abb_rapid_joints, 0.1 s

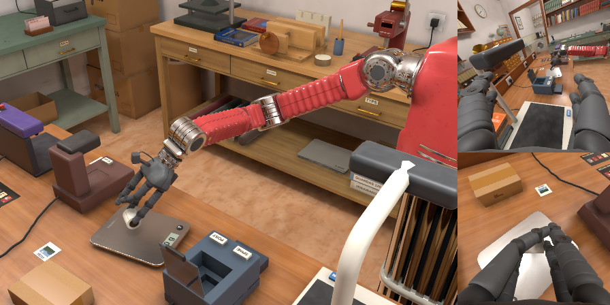R joints 14 56 2 90 -143 63 -63, 570 -640 96, 63 -30 -71, -43 -90 0, 0, tips 18 22 141, 18 33 158, -18 24 158, -18 -25 158. L joints 35 36 -10 139 -100 60 -109, 418 66 395, 40 -91 -12, -88 -35 -31, 126, tips 18 74 147, 18 -74 147, -18 -74 147, -18 74 147. Torso joints 466. Camera 1110 111 835, -66 -52 -54, -62 78 -1
T_ROB_R: MoveAbsJ [13.5,56.3,2.4,90.3,-142.8,62.7,-63.3], vmax, fine, tool0;
T_ROB_R: g_MoveTo 0.0;
T_ROB_R: Set_thumb [18.4,21.5,140.6];
T_ROB_R: Set_index [18.4,33.0,158.0];
T_ROB_R: Set_middle [-18.4,24.2,157.7];
T_ROB_R: Set_ring [-18.4,-24.8,157.8];
T_ROB_L: MoveAbsJ [34.6,36.4,-9.9,139.4,-99.6,60.3,-108.9], vmax, fine, tool0;
T_ROB_L: g_MoveTo 126.1;
T_ROB_L: Set_thumb [18.4,74.0,146.6];
T_ROB_L: Set_index [18.4,-74.1,146.5];
T_ROB_L: Set_middle [-18.4,-74.1,146.5];
T_ROB_L: Set_ring [-18.4,74.1,146.5];
Set_torso [465.7];

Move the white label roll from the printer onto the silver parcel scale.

T_ROB_R: MoveAbsJ [13.0,55.8,2.2,90.0,-143.9,61.7,-62.8], vmax, fine, tool0;
T_ROB_R: Set_thumb [18.4,34.5,127.6];
T_ROB_R: Set_index [18.4,24.0,158.0];
T_ROB_R: Set_middle [-18.4,-29.5,136.7];
T_ROB_R: Set_ring [-18.4,27.2,138.8];
T_ROB_L: MoveAbsJ [34.6,36.4,-9.9,139.4,-99.6,60.2,-109.0], vmax, fine, tool0;
